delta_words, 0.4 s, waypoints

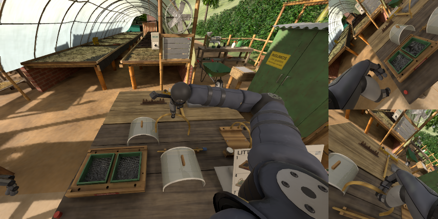R 49 388 454, 0 100 2, 5 -2 100, 6, tips 15 36 124, 23 57 125, 7 56 126, -10 42 56, -22 42 51. L -466 398 81, 0 100 0, -11 0 -99, 28, tips 15 -25 124, 24 -69 125, 6 -69 125, -10 -40 66, -22 -39 60. Base. Head -28 38. Camera 700, 0 62 78, 100 0 0

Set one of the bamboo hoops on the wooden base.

R left 146 near 41 ccw 26 close 6t500514496i499493498m499492496r500500501l501499501 L right 0t500500500i500501500m500500500r500500500l500500500 B500500500
